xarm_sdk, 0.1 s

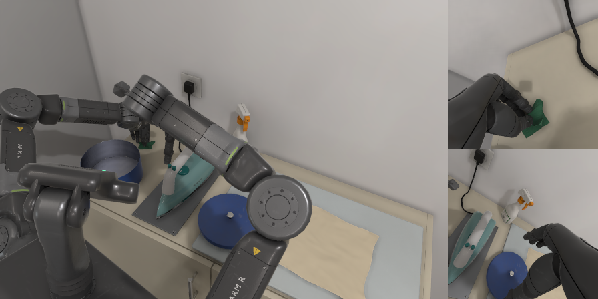R 430 81 298, 0 0 -100, 100 0 0, 96, tips 15 -12 123, 21 106 124, 4 106 125, -13 107 122, -28 104 102. L 599 437 4, -2 -1 -100, -81 -58 3, 0, tips 15 -37 125, 22 -53 126, 4 -51 126, -12 -47 122, -27 -49 109. Camera -12 -327 836, 62 41 -68, 58 -81 4
right.set_servo_cartesian([429.5, 81.4, 297.6, -179.9, 0.1, 89.9])
right.set_gripper_position(850)
right.move_thumb(14.9, -12.0, 123.1)
right.move_index(21.1, 105.6, 124.2)
right.move_middle(3.9, 106.3, 125.3)
right.move_ring(-12.6, 106.7, 121.6)
right.move_little(-28.2, 104.3, 102.2)
left.set_servo_cartesian([598.6, 437.0, 4.0, 178.5, 0.1, -54.4])
left.set_gripper_position(2)
left.move_thumb(14.6, -36.7, 124.9)
left.move_index(21.9, -52.8, 126.3)
left.move_middle(4.0, -51.1, 126.3)
left.move_ring(-12.5, -47.0, 121.9)
left.move_little(-27.2, -49.3, 109.3)

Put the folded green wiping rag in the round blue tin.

right.set_servo_cartesian([429.6, 81.6, 297.6, -179.9, 0.1, 89.9])
left.set_servo_cartesian([597.5, 437.2, 1.9, 178.3, 0.2, -54.4])
left.set_gripper_position(0)
left.move_thumb(16.3, -52.2, 120.3)
left.move_index(20.6, -42.7, 122.5)
left.move_middle(4.3, -46.6, 124.2)
left.move_little(-27.5, -49.6, 109.3)
